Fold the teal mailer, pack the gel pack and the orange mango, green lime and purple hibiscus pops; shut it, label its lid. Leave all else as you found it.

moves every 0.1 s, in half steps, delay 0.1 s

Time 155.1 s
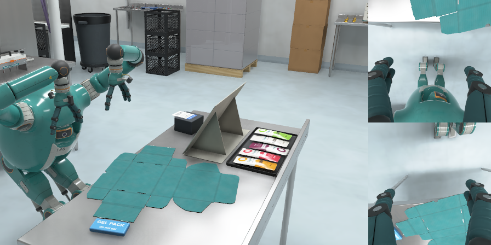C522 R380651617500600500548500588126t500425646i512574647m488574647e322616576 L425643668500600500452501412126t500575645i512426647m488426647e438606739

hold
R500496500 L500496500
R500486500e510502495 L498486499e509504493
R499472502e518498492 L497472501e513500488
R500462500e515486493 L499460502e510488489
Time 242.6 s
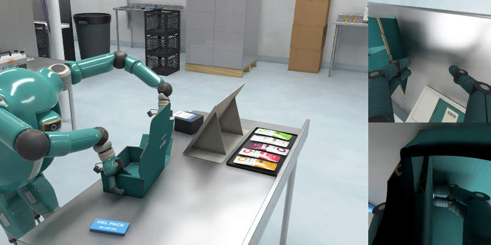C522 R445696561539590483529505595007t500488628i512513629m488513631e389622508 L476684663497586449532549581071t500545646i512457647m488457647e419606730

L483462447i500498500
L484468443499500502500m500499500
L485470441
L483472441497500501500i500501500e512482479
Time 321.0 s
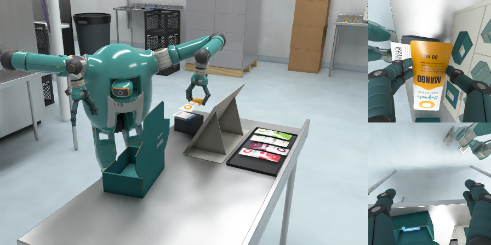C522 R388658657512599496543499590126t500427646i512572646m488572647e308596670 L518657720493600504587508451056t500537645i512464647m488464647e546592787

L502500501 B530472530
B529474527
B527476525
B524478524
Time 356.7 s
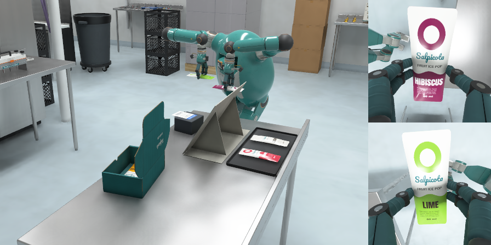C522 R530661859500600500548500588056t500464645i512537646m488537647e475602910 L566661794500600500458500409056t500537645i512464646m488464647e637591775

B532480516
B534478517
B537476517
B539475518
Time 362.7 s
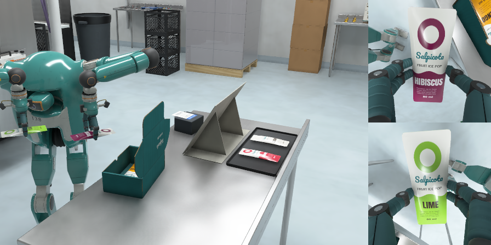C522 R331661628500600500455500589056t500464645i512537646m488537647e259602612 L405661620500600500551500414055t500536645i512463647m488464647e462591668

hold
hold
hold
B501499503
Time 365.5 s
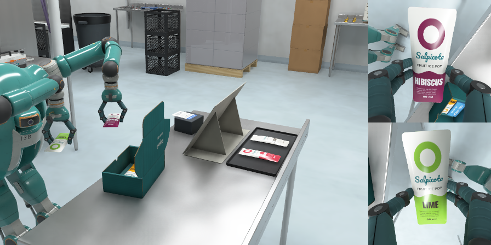C522 R378661601500600500400500503056t500464645i512537646m488537647e355602530 L420661662500600500600500503055t500536645i512463647m488464647e407591735

B512481544
B509485536
B507488528
B505491520
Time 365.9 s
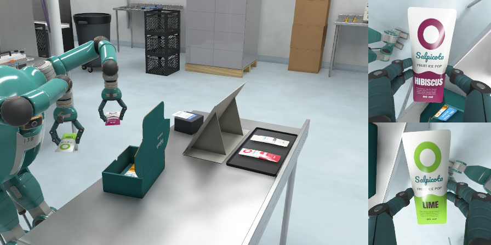C522 R385661602500600500400500491056t500464645i512537646m488537647e372602528 L418661668500600500599500516055t500536645i512463647m488464647e396591738

B503495512
hold
hold
hold
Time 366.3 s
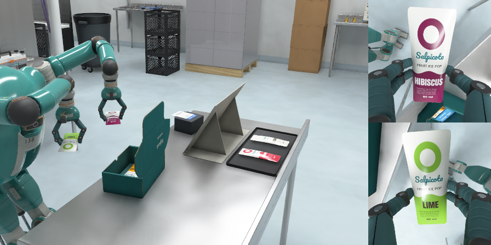C522 R387661602500600500401500488056t500464645i512537646m488537647e377602528 L418661669500600500598500519055t500536645i512463647m488464647e392591739

hold
hold
R541504492500508500500
R583506483500516500500
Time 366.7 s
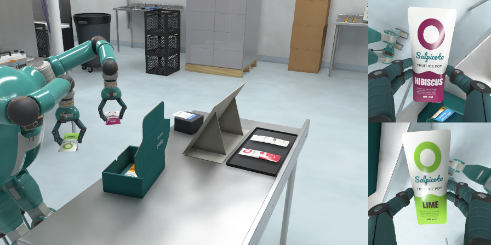C522 R386661602500600500401500488056t500464645i512537646m488537647e377602528 L418661669500600500598500518055t500536645i512463647m488464647e392591739

R599510479500518500500
R597508478500518500500
R596508477501518498500e510506514
R597508478501518498500e512504519
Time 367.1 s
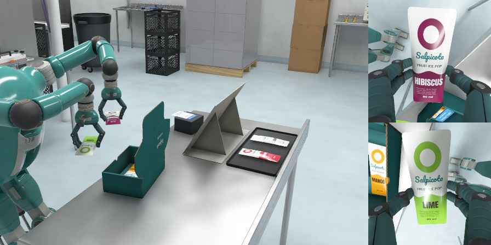C522 R406663598499600500400499501056t500464645i512537646m488537647e378605529 L418661669500600500598500518055t500536645i512463647m488464647e392591739

R599508479501518498500e516508525
R597510480501518498500e520510533
R597510480501518498500e520510537
R597506480501518498500e523508547
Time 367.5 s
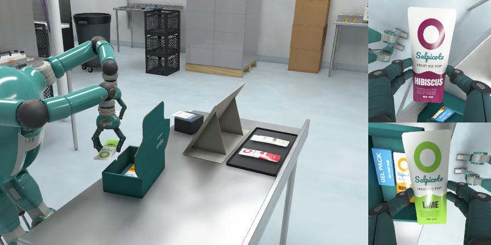C522 R427665593499600500401499514056t500464645i512537646m488537647e381607535 L418661669500600500598500518055t500536645i512463647m488464647e392591739

R597508480499518497500e524510556
R590508482499516497500e524508562
R555504488501510498500
R518500496
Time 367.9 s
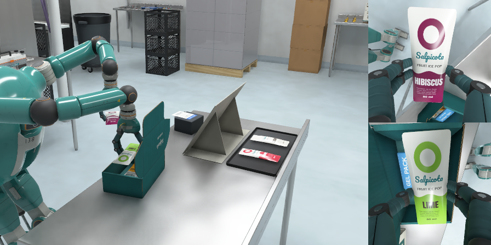C522 R450668588499600500404499528056t500464645i512537646m488537647e386609546 L418661669500600500598500518055t500536645i512463647m488464647e392591739

R502498501
hold
R500504500498500499500
R497526497498502499500
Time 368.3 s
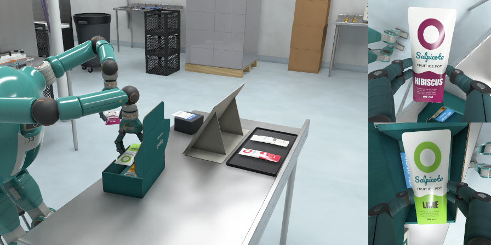C522 R450668588500600500404500528056t500464645i512537646m488537647e387610548 L418661669500600500598500518055t500536645i512463647m488464647e392591739

R495550496500502500500
R495562496
R496562501
R497552501
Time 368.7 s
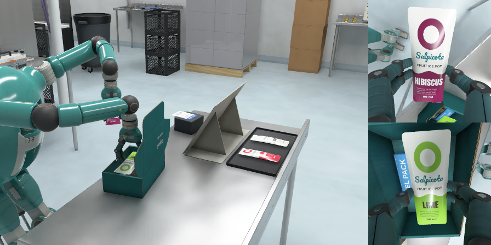C522 R449678587500600500404500529056t500464645i512537646m488537647e387615547 L418661669500600500598500518055t500536645i512463647m488464647e392591739

R497540501
R500532500
R500526500
R500516500
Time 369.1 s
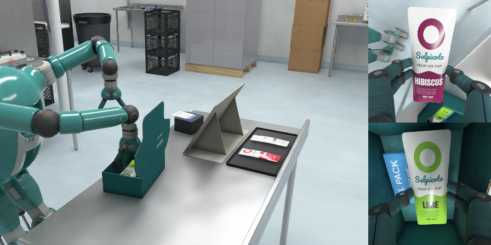C522 R449687588500600500404500529056t500464645i512537646m488537647e387620547 L418661669500600500598500518055t500536645i512463647m488464647e392591739

Li500508499
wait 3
Rt500507499i500494499m500495499
Rt500502500i500498500m500498500
Rt500499500i500501500m500501500
Rt500498500i500502500m500502500
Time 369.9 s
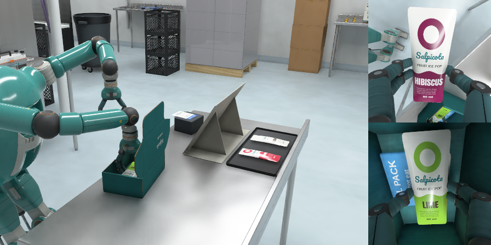C522 R449688588500600500404500529057t500463645i512537646m488537647e387621547 L418661669500600500598500518055t500536645i512464647m488464647e392591739

Rt500497500i500504500m500504500
Rt500496500i500504500m500504500
Rt500496500i500503500m500503500
Rm500501500
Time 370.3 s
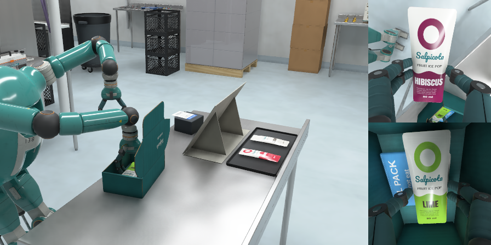C522 R449688588500600500404500529064t500460645i512541647m488541647e387621547 L418661669500600500598500518055t500536645i512464647m488464647e392591739

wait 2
R500498500
R500488500
R502470501e502478501
R504444499e502464501
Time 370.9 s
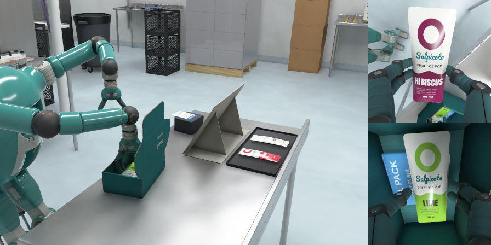C522 R449686588500600500404500529066t500458645i512541646m488541647e387621547 L418661669500600500598500518055t500536645i512464647m488464647e392591739

R503424497e499458497 L503500492
R498416487502502494500e491456478 L519502458500508500500
R496418471505504487500e478458449 L536506419500516500500
R490430441510508478500e456466410 L543508399500518500500
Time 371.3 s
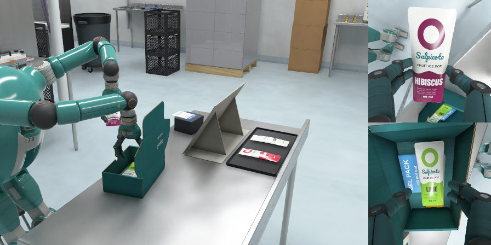C522 R450672587502600500405502530066t500458645i512541646m488541647e386612545 L420661666500600500599500516055t500536645i512464647m488464647e395591735

R483442419514510469500e433476380 L544508397500518500500
R480444410516510461500 L545506399501518498500
R478446409517510459500 L544506401501518498500
R479448407517512459500 L544506401498518499500
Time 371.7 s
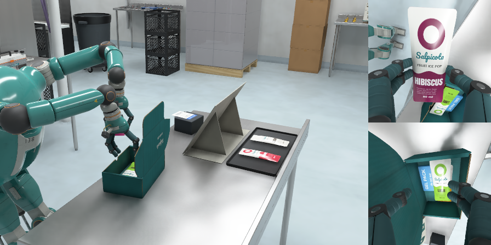C522 R447657569529595510410523538066t500458645i512541646m488541647e373606522 L430663641500600500600500501055t500536645i512464647m488464647e408593714

R481452406516512461500 L544508401498518499500
R489456409517508464500 L544508401499518497500e519516394
R497462414521502471500 L543508401501518498500e510514391
R518478421525494490500 L544508401501518498500e502522388
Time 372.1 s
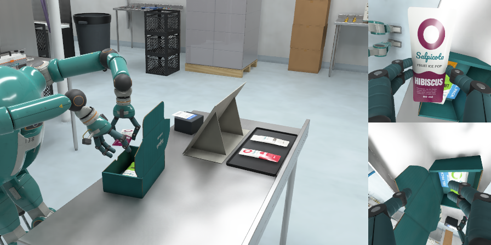C522 R444646549555582519423541548066t500458645i512541646m488541647e350606502 L440665619500600500599500487055t500536645i512464647m488464647e414597692

R539494427528486504500 L546508402498518499500e493526385
R547504441528482510500 L543506411498516499500
R546506449526480511500 L536506424499514497500
R538506461520482509500 L529504438499510497500
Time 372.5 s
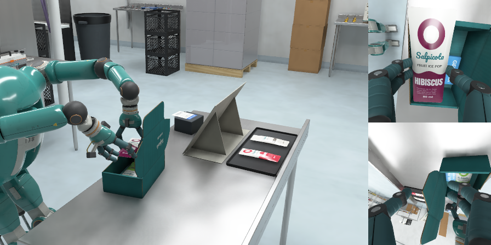C522 R451644536551577537418531549066t500458645i512541646m488541647e348610501 L448667601499600500597501476055t500536645i512464647m488464647e413603667

R520502480511490504500 L516500468
L507498492
hold
hold
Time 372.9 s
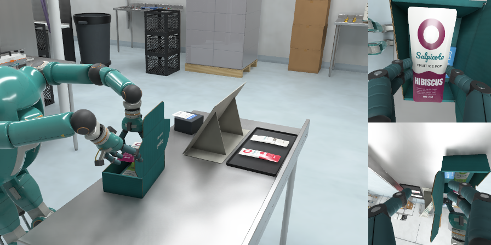C522 R455645531544575549413522544067t500458645i512541646m488541647e356613505 L452667593500600500596500471055t500536645i512464647m488464647e409606654

R501502498
hold
R501502498
L501500503500502500500
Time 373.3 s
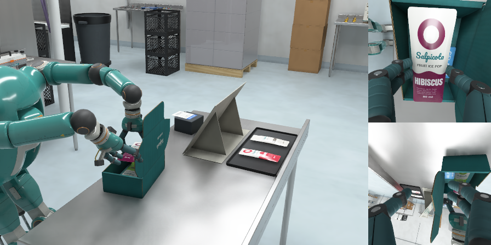C522 R455645531544575548413523544067t500458645i512541646m488541647e356613505 L452667593500600500596500471055t500536645i512464647m488464647e409606654

hold
hold
hold
L496530499500498500500
L492558499
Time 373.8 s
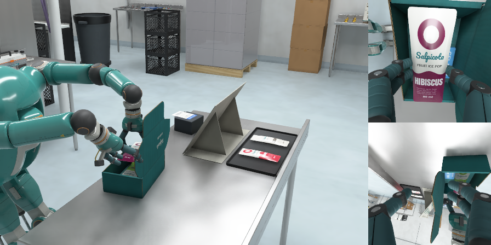C522 R455646531544575548413523544067t500458645i512541646m488541647e356613505 L452667593500600500596500470055t500536645i512464647m488464647e409606655

L492560499
L498542499
L500534500
L500530500
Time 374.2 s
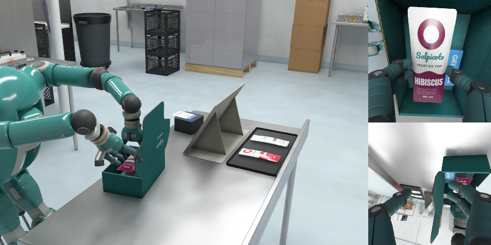C522 R456646531544575548413523544067t500458645i512541646m488541647e356613505 L451679593500600500596500471055t500536645i512464647m488464647e410612655

L498518499
hold
L500500500
hold
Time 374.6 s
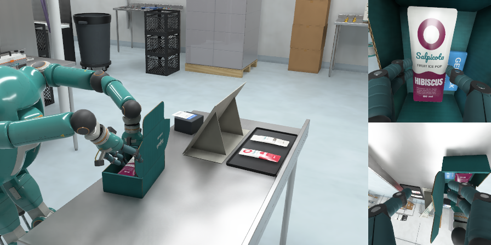C522 R455645531544575548413523544067t500458645i512541646m488541647e356613505 L451683593500600500596500471055t500536645i512464647m488464647e410615655

Lt500493499i500505499m500506500
Lt500498500i500502500m500502500
Lt500501500i500499500m500499500
Lt500502500i500498500m500498500
Lt500503500i500497500m500497500
Lt500504500i500496500m500496500
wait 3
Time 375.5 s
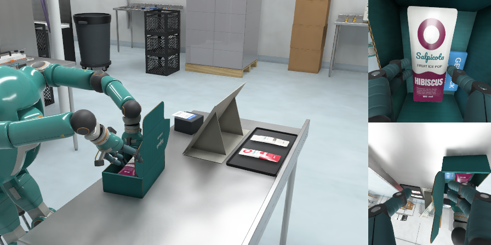C522 R455646531544575548413523544067t500458645i512541646m488541647e356613505 L451683593500600500596500471065t500542645i512459647m488459647e410615655

Lt500501500
L500498500e501490498
L502486501
L503468499
L503444499500498500500
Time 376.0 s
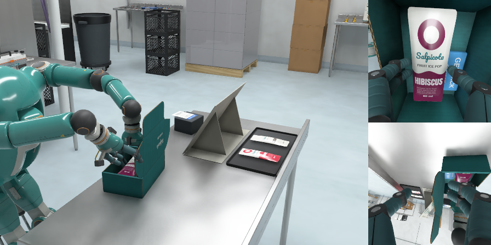C522 R455646531544575548413523544067t500458645i512541646m488541647e356613505 L451682593500600500596500471066t500542645i512459647m488459647e410613655

L504426501498494499500
L501430509493480502500
L496446516485462505500
L494460521481450506500e519472571
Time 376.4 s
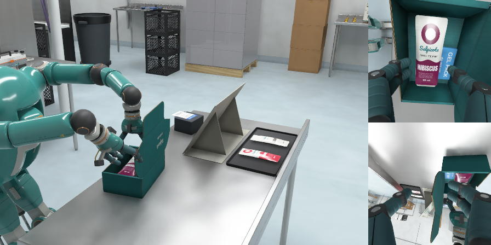C522 R455645531544575548413523544067t500458645i512541646m488541647e356613505 L452669593500600499597499475066t500542645i512459647m488459647e411606658

L494466523479444505500e517472576
L491468524478442507500e514478579
Re500492500 L491468524478442507500e508480577
L491470524478442507500e503476573
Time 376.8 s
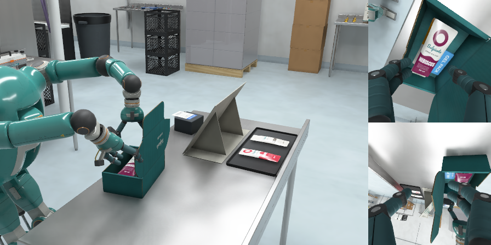C522 R455646531544575548413523544067t500458645i512541646m488541647e356613505 L450660598500598482598503518066t500542645i512459647m488459647e414600674

L492470521480446508500e498476565
L495484513487466506500e498490540
L499494504e501502515
Le501504503
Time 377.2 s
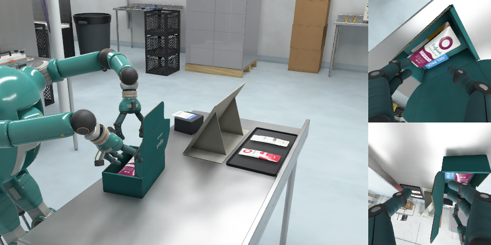C522 R455646531544575548413523544067t500458645i512541646m488541647e356612505 L448654602504595470586511550066t500542645i512459647m488459647e414596687

R500502500
hold
hold
Rt500509500i500492500m500492500 L510488512493482519500t500492500i500508500m500508500
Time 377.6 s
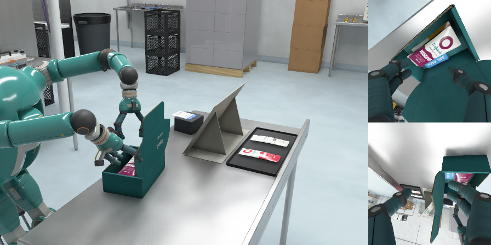C522 R455646531544575548413523544067t500458645i512541646m488541647e356612505 L449654602505595469585512551066t500542645i512459647m488459647e414597688

Rt500512500i500488500m500488500 L523474523486464538500t500488500i500512500m500512500
Rt500512500i500488500m500488500 L532470529484458545500t500488500i500512500m500512500
Rt500512500i500488500m500488500 L530472528483458547500t500488500i500512500m500512500
Rt500503500i500498500m500498500 L528472527484460545500t500497499i500503499m500503499
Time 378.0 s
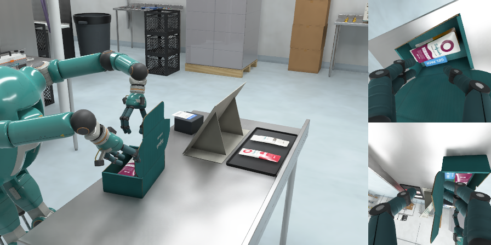C522 R455646531544575548413523544047t500468646i512532647m488532647e356613505 L452650606491592462567534566047t500532646i512468647m488468647e415599690

Rt500506499i500496499m500495499 L526472529484460545500t500494499i500505499m500505499
Rt500501500i500499500m500499500 L526470529484458545500t500499500i500501500m500501500e502514511
Rt500504499i500497499m500496499 L528472529484458545500t500496500i500503500m500503500e500512513
Rt500501500i500498500m500498500 L528472529484458545500t500498500e501514515
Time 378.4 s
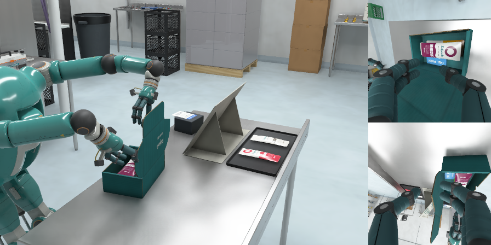C522 R455646531544575548413523544034t500475645i512526646m488526646e356612505 L458643611476580445528560575034t500526645i512474646m488475646e416603692

Rt500502500i500499500m500499500 L526474529484460545500
Rt500504499i500497500m500497500 L526472529484460545500t500495499i500504499m500504499e502530524
Rt500500501i500500501m500500501 L524470528484458545500t500499500i500501500m500501500e502538530
Rt500503500i500498500m500497500 L524474528484458545500t500497500i500503500m500503500e498540535
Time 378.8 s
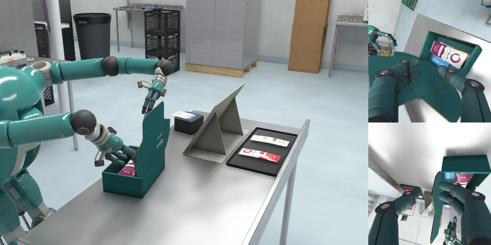C522 R455646531544575548413523544030t500477645i512524646m488524646e356613505 L464636617471563428482571568029t500523645i512477646m488477646e416608696

Rt500498500i500499500m500500501 L525472526484458545500t500502501i500499501m500499501e495534537
Rt500498500i500499500 L525478518485460548500e497536526
Rm500501500 L528480510484464550500e499536515
L530486498485466552500e501532498
